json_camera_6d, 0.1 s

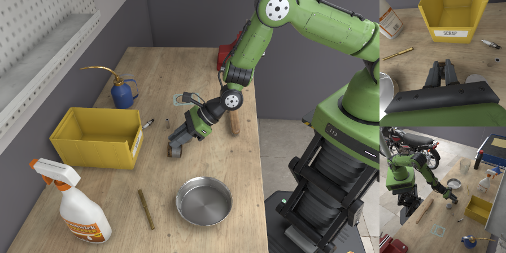R -48 45 874, -74 58 34, -18 -66 73, 16. Camera 687, -5 -74 -68
{"arm": {"position": [-0.048, 0.045, 0.874], "rotation": [-0.642, -0.480, -0.597, -0.184, -0.661, 0.728], "gripper": 0.016}}

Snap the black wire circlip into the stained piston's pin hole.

{"arm": {"position": [-0.048, 0.045, 0.873], "rotation": [-0.643, -0.479, -0.597, -0.184, -0.661, 0.728], "gripper": 0.016}}
